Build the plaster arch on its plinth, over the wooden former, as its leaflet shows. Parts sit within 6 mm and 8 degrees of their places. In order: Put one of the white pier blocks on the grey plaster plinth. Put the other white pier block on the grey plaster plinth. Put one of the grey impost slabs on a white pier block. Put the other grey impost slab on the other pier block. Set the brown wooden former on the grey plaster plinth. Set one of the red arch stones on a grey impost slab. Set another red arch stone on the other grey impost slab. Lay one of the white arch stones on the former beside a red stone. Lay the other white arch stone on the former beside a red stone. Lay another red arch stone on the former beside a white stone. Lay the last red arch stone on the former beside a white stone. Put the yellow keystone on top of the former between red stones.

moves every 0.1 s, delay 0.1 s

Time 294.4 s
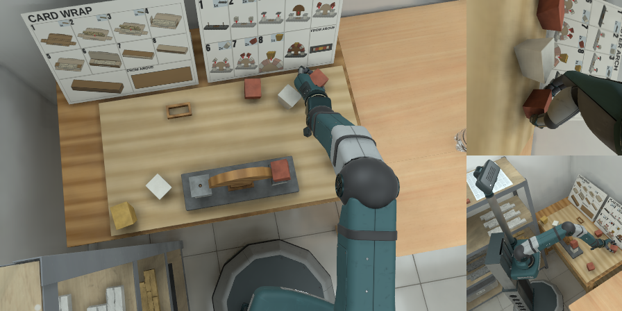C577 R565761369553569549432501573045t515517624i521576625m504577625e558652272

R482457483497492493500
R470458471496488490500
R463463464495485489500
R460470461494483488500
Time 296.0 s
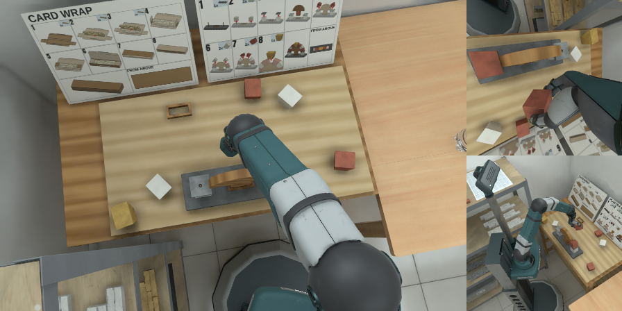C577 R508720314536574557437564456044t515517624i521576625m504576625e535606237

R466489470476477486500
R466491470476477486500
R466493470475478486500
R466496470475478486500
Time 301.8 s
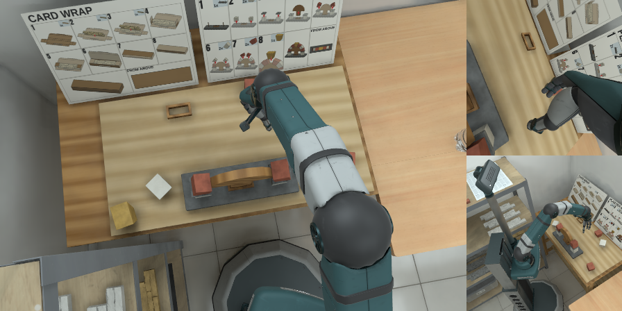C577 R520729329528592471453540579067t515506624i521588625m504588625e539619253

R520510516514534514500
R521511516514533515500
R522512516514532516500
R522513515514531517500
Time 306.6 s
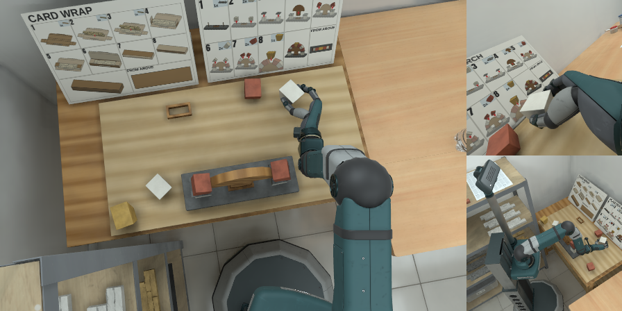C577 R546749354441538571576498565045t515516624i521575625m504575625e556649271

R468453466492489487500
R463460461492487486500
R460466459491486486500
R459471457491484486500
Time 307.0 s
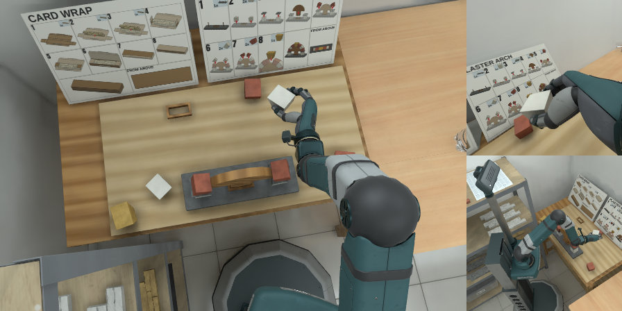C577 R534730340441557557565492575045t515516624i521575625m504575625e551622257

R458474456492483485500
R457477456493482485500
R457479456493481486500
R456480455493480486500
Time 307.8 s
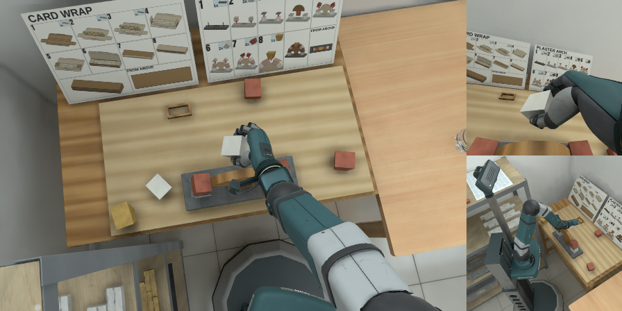C577 R500712299455588512510492599045t515516624i521575625m504575625e542594220

R461513462497481491500
R472522476498487494500
R484525488499493497500
R492517496499497499500
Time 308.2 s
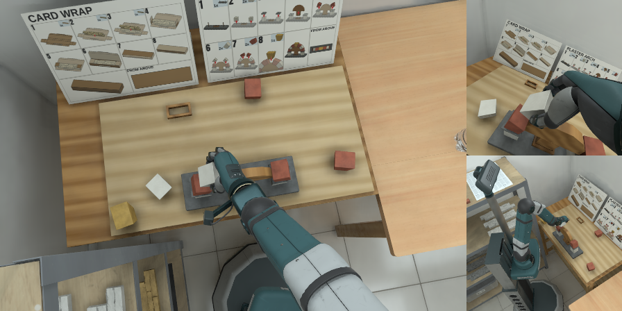C577 R488718286464593499487496599045t515516624i521575625m504575625e536596222

hold
hold
hold
hold
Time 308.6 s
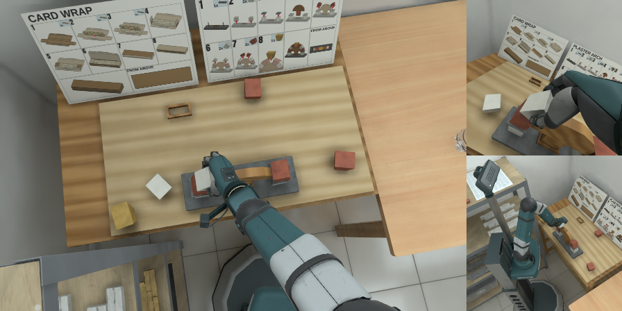C577 R487721285465594498485496599045t515516624i521575625m504575625e535597223

hold
hold
hold
hold
R499505500500499500500
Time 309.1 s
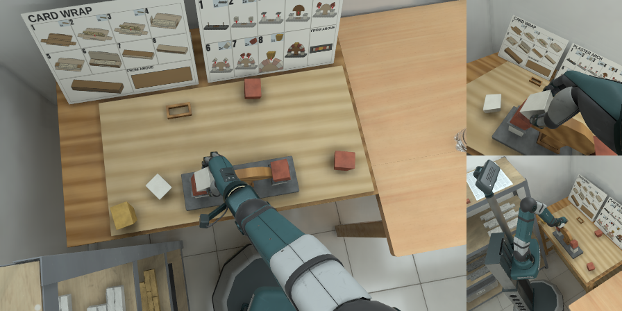C577 R486721285465594498485497599045t515516624i521575625m504575625e535597223

R498509500500499499500
R498510500500499499500
R499507500
R499505499
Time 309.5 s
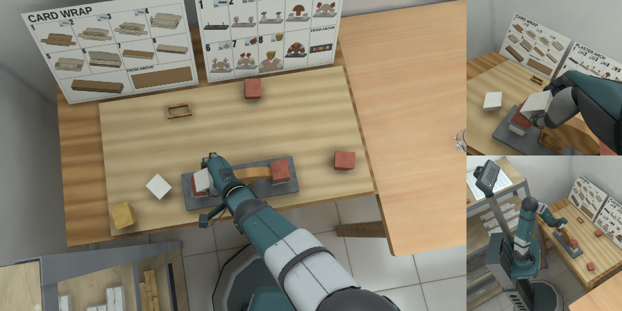C577 R486725285466594498484497599045t515516624i521575625m504575625e533598225

R499503499
hold
R500500500
R500500500500500500500
R500500500
Rt501517497i500490498m500494499
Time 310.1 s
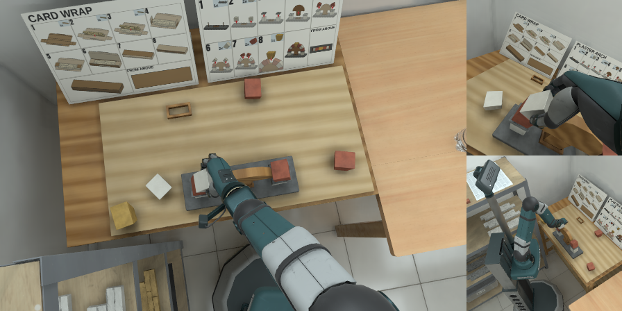C577 R485726285466594498484497599045t515516624i521575625m504575625e533599226

Rt500506500i500496500m500498500
Rt500499500i500501500m500501500
Rt500497500i500503500m500503500
Rt500496500i500505500m500505500
Rt500493500i500509500m500509500
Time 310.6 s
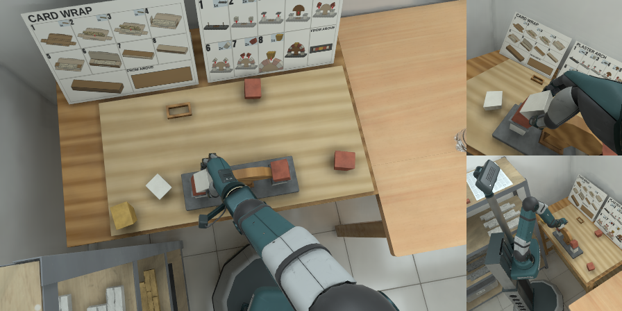C577 R485726285466594498484497599049t515513625i521576625m504577625e533599226

Rt500496500i500507500m500506500
hold
Rt500501500
hold
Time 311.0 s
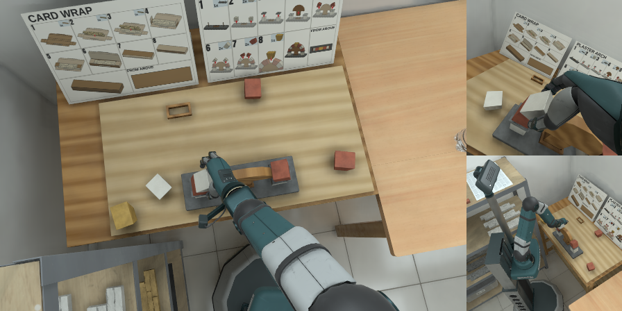C577 R485726285466594497484497599061t515509625i521584625m504584625e532599226

hold
R494486500502498500500t501491500i500510500m500510500
R484475500504495500500
R467479498510488501500
R450493497516482500500
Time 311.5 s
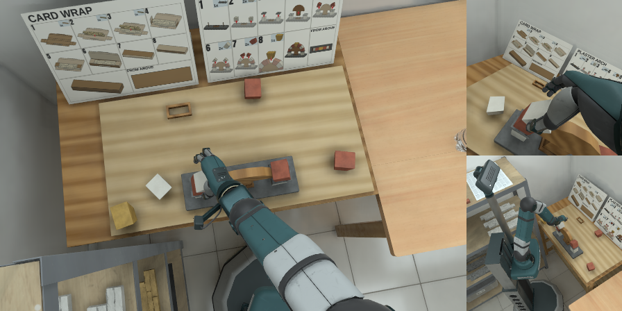C577 R481719285466594500478492597076t515502625i521593625m504593626e534597223

R443512497517479498500
R444526497514479494500t500499500
R450537497508480488500
R457544498502481483500
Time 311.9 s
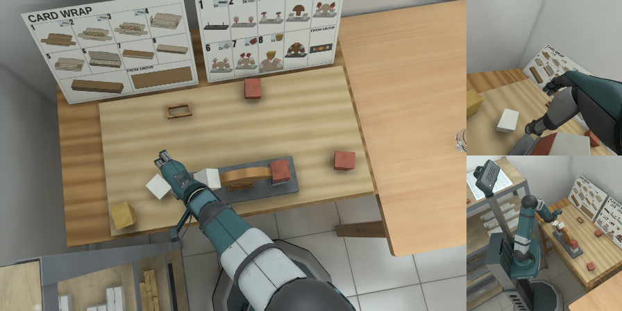C577 R459726285470595510449475583080t515500625i521594625m504594625e522604227

R468549499497484480500
R479550499495487481500
R489542499495491486500
R496530499497495492500
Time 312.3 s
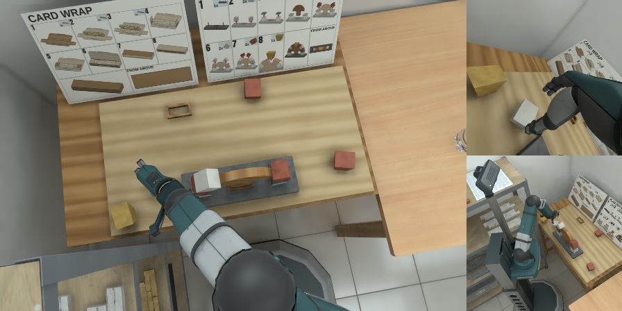C577 R448746285496600502428495570080t515499625i521594625m504594625e509618234

R499516499
hold
hold
hold
R501507500t500504500i500495500m501495500
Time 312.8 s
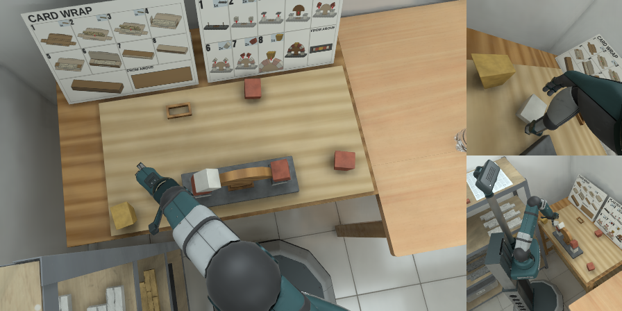C577 R447752284500600500426500568080t515499625i521594625m504594625e505624237

R501514500500501500500
R500517501i500495500m500495500
R500516500t500503500i500495500m500495500
R501513500t500504500i500495500m500495500
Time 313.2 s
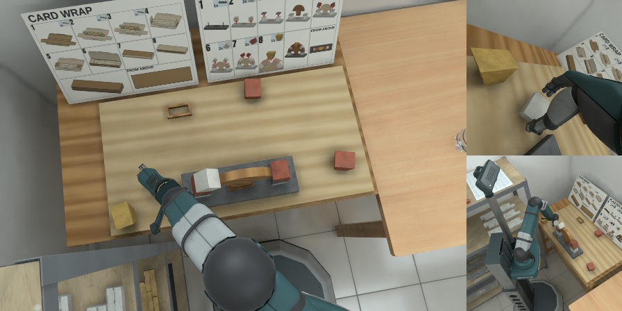C577 R447757285500600500427500568072t516503625i521590625m504590625e503627238

R501509500i500495500m500495500
R500505500t500503500i500495500m500495500
Rt500503500i500495500m500495500
Rt500504500i500495500m500495500
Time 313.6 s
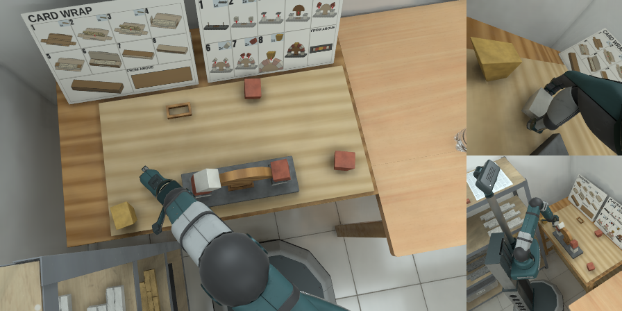C577 R447761285500600500427500568062t516506625i521584625m504584625e502631240

Ri500495500m500495500
Rt500504500i500495500m500495500
Rt500504500i500495500m500495500
Rt500504500i500495500m500495500
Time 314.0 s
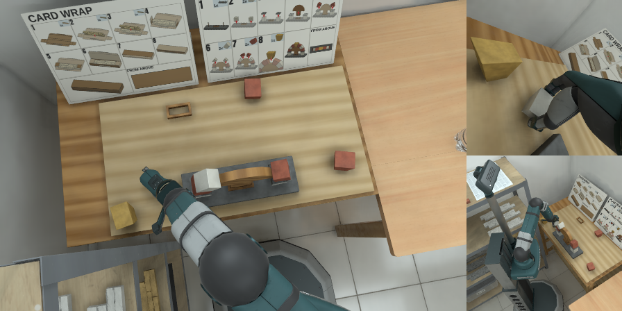C577 R447761285500600500427500568053t516510625i521578625m504578626e502631240

Ri500498500m500499500
Rt500512499i500494499m500497499
Rt501520497i500489498m500495498
R499498501t501522497i500487498m500493498
R493492509500501500500t501523496i500485497m500490498
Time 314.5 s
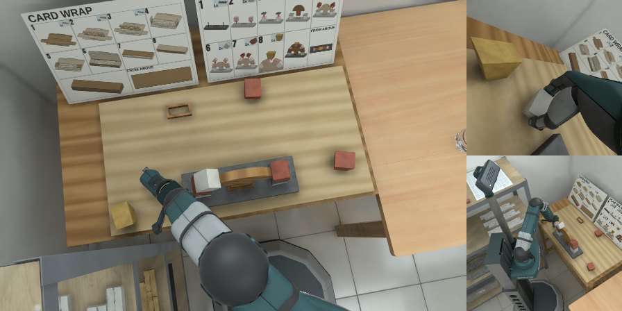C577 R447761285500600500427500568048t516513624i521575625m504576625e502631240

R485486518
R475487530500501500500
R470493536
R475501530500501500500
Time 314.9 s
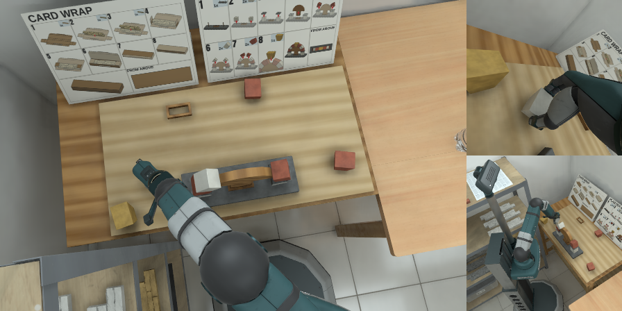C577 R441757292500600500427500569047t516513624i521575625m504575626e502632240

R485505519
R493503508
hold
R500499500
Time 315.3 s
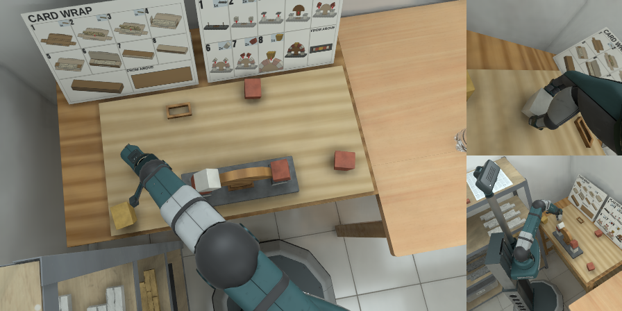C577 R433758301500600499428501569047t516513624i521575625m504575626e499640243

hold
R501500500
R500503500501499500500
R500506500501498499500
R500507500
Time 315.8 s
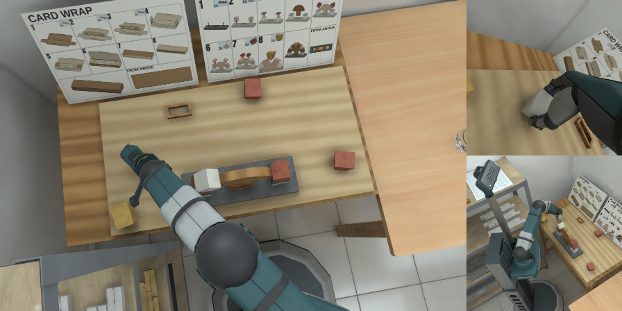C577 R433759301500600500428500569047t516513624i521575625m504575626e499640244

R501506500
hold
R500500500
hold
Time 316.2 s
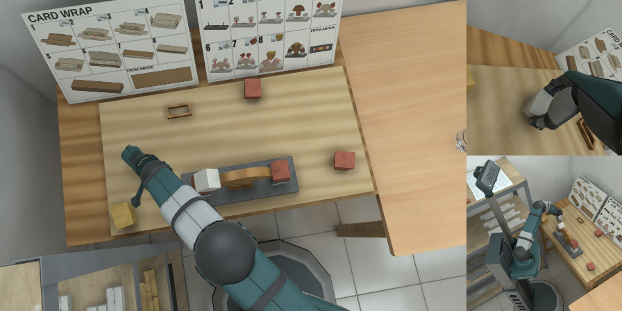C577 R434761301501600500427500568047t516513624i521575625m504575626e499642244

hold
Rt501520497i499487498m500492498
R500500500499501501500t501515498i499490498m500494498
R501500501497507504500t500512499i500492499m500495499
R502500501494513507500t500510499i500494499
R503500501492518510500t500508499i500495499m500496499
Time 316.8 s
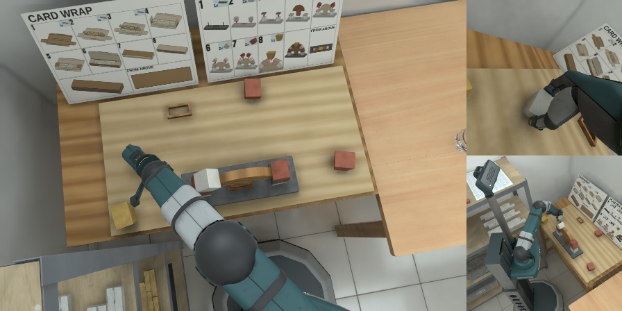C577 R433761301497600498432500573048t516512624i521575625m504575626e499642244

R503500501491521512500t500507499i500496499m500497499
R504500501491521514500t500506500
R504500501492521515500i500497500
R504501501493520516500t501505500
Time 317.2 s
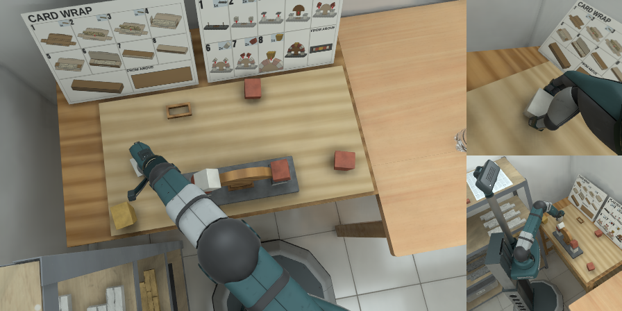C577 R434761301473596488460500592049t515511624i521575625m504575625e500641245

R504501500494519517500m500498500
R504501500496515516500
R503501499497511513500
R502501499498506507500
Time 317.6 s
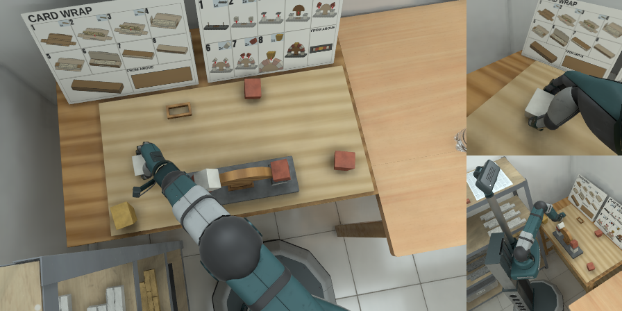C577 R434761301452587490480500598049t515512624i521576626m504575626e501642246

hold
R500500500
Rt500504500
R500500500t500503500i500498500m500499500
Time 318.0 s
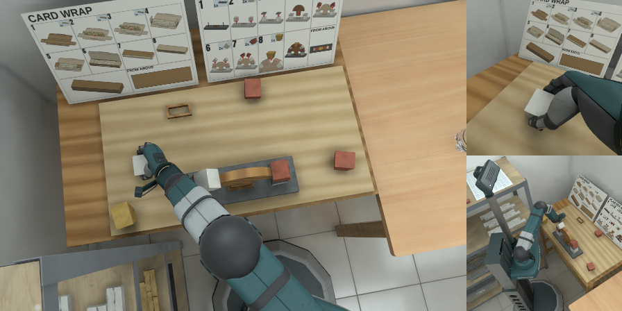C577 R434761301448585491484500599049t516512624i521576626m504575626e501642246

Rt500501500i500499500
Rt500499500i500501500m500501500
Rt500497500i500503500m500503500
Rt500495500i500505500m500506500
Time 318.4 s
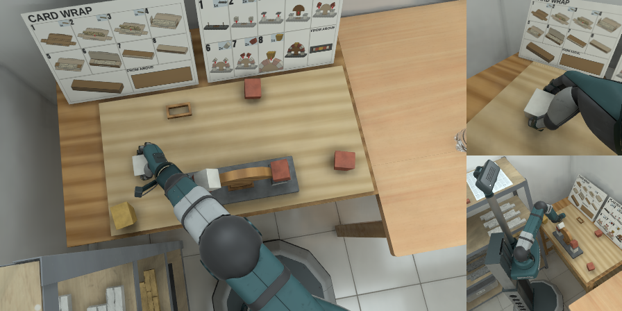C577 R434761301448585491484500599052t515510624i521577626m504576626e501642246

Rt500486500i500516500m500517500
Rt500491500i500514500m500514500
Rt500496500
Ri500502499
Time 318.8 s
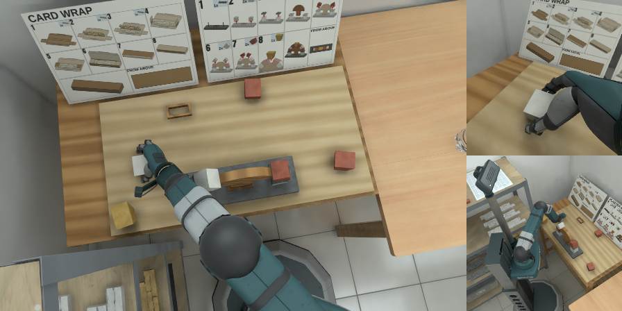C577 R434761301448585491484500599076t515500625i521592626m504591626e501642246

Rt500502500
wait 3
R500485500t500502500i500497500m500499499
R500471500501499500500t500509501i500493501m500497500
R499470499507492495500t500503500i500497500m500499499
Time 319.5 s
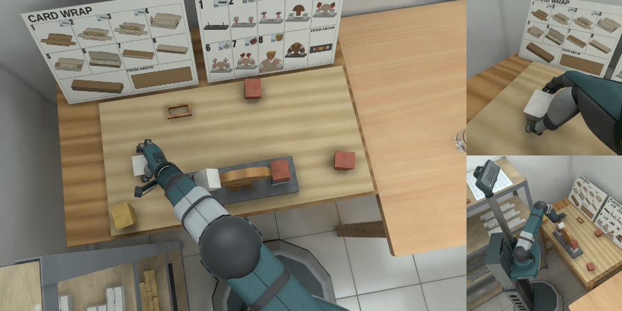C577 R434759301448585491484500599074t515502625i521591625m504591626e501641246

R499479499514483489500t500500499i500501500m501500500
R497487499519478485500t500497499m500501500
R497492498521475483500
R497495497521475482500
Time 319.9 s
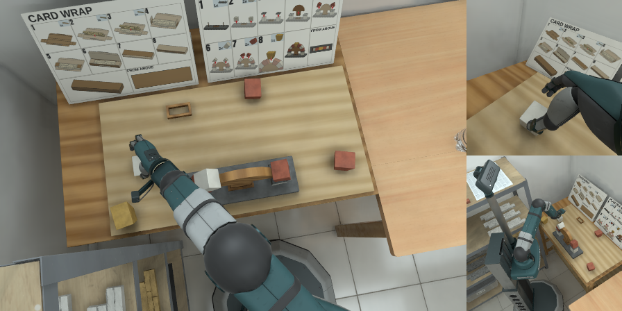C577 R434750302461592498463486592070t515505624i521589625m504590625e503633243

R497496497522475483500
R498497497522475483500
R498497496522476482500
R498497495523476483500
